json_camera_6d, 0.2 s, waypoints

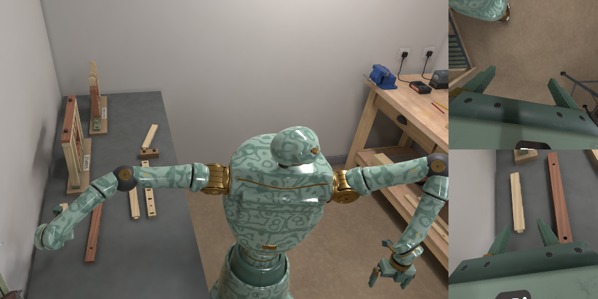R -595 306 1345, -27 17 95, 95 -12 29, 56. L 602 498 1369, -7 80 60, 100 6 3, 110. Base. Camera 2021, 7 -80 -60
{"right": {"position": [-0.595, 0.306, 1.345], "rotation": [-0.162, -0.978, 0.130, 0.950, -0.119, 0.289], "gripper": 0.056}, "left": {"position": [0.602, 0.498, 1.369], "rotation": [0.016, -0.597, 0.802, 0.998, 0.064, 0.028], "gripper": 0.110}, "base": [0.000, 0.000, 0.000]}

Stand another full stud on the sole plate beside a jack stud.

{"right": {"position": [-0.588, 0.310, 1.353], "rotation": [-0.196, -0.971, 0.137, 0.936, -0.143, 0.323], "gripper": 0.056}, "left": {"position": [0.602, 0.499, 1.369], "rotation": [0.016, -0.597, 0.802, 0.998, 0.064, 0.028], "gripper": 0.110}, "base": [0.000, 0.000, 0.000]}
